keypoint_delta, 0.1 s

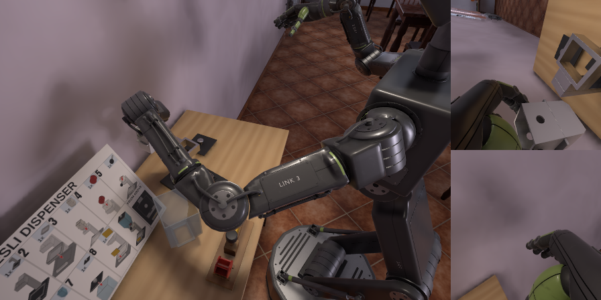R 221 327 1027, -75 63 -21, -31 -6 95, 96, tips 15 -12 123, 21 106 124, 4 106 125, -13 107 122, -28 104 102. L -243 490 622, -56 77 29, -51 -5 -86, 55, tips 15 -10 125, 24 -80 126, 7 -80 125, -10 -42 56, -21 -41 52. Base. Camera 762, -1 69 73, 100 1 0

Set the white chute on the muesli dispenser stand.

R500500500500500500500500500 L541485498513504521503502492t501479498i499511499m500511498r500498499l500499499 B500500500
